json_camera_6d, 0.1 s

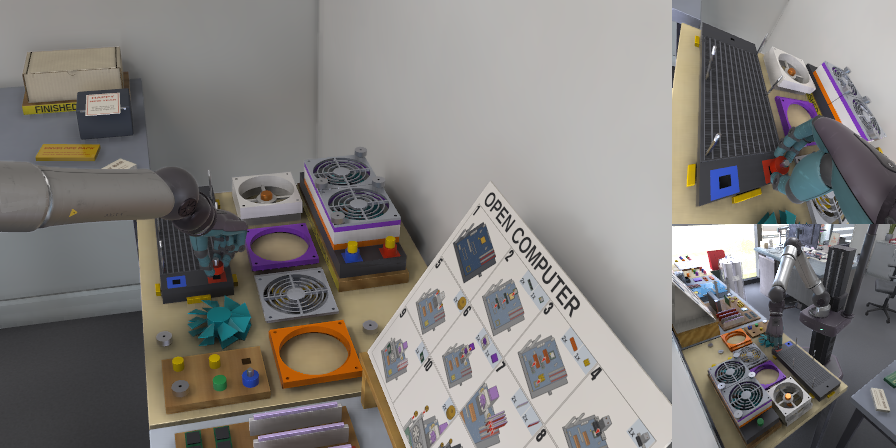R -204 68 1345, -2 83 56, 42 -50 76, 18, tips 15 31 124, 24 64 125, 6 64 125, -10 42 56, -22 42 51. Base. Camera 848, 2 -84 -54
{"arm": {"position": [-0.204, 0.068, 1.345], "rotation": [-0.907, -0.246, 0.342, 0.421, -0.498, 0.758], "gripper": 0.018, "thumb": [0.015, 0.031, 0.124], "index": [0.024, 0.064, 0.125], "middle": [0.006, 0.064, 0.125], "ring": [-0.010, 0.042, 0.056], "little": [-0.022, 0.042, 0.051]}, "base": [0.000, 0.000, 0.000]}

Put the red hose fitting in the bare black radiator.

{"arm": {"position": [-0.204, 0.076, 1.349], "rotation": [-0.906, -0.247, 0.343, 0.423, -0.507, 0.751], "gripper": 0.003, "thumb": [0.016, 0.041, 0.121], "index": [0.023, 0.058, 0.123], "middle": [0.006, 0.059, 0.123], "ring": [-0.011, 0.043, 0.056], "little": [-0.022, 0.042, 0.051]}, "base": [0.000, 0.000, 0.000]}
